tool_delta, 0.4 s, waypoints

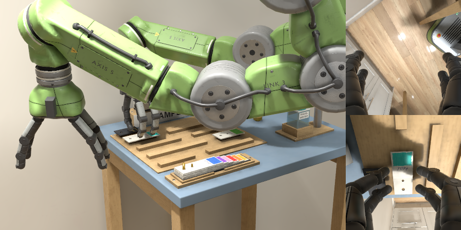R -98 489 1265, 0 100 -1, 50 -1 -87, 44, tips 18 -30 147, 18 30 146, -18 30 147, -18 -29 146. L -212 381 845, -2 100 8, 100 2 -2, 126, tips 18 74 147, 18 -74 147, -18 -74 147, -18 74 147. Base. Camera 1368, -1 34 94, 100 3 0

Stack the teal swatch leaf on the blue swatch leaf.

R500500520500500500501t500500500i500500500m500499500r500500500 L500500500 B500500500
